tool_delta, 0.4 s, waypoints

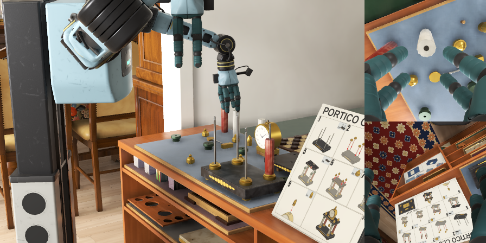R 8 179 1233, 0 100 0, 1 0 100, 112, tips 19 -66 131, 19 66 131, -19 66 131, -19 -66 131. L 157 481 2068, 10 99 1, 17 0 -99, 38, tips 19 27 131, 19 -27 131, -19 -27 131, -19 27 131. Base. Camera 603, -1 25 97, 100 2 0

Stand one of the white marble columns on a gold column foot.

R500500500500500500500i500500500m500500500 L499499522500501505501t500501500i500500500m500500500r500499500 B500500500
